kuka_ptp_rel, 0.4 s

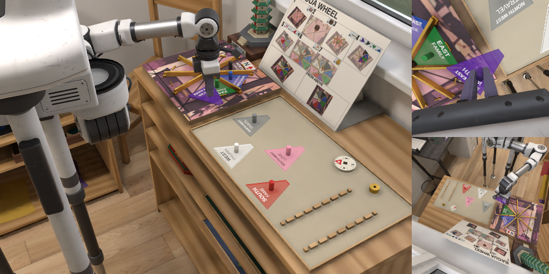R joints -99 88 85 117 90 96 -11, 569 286 100, -1 1 -100, -12 -99 -1, 13. Torso joints 599. Base. Camera 243 -871 939, 19 74 -65, 96 -29 -4

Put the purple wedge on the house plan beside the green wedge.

PTP_REL {A1 -0.92, A2 0.77, A3 -0.19, A4 -4.20, A5 -0.70, A6 -0.33, A7 -27.90}
GRIP(0.0)
SET_torso({t1 -5.0})
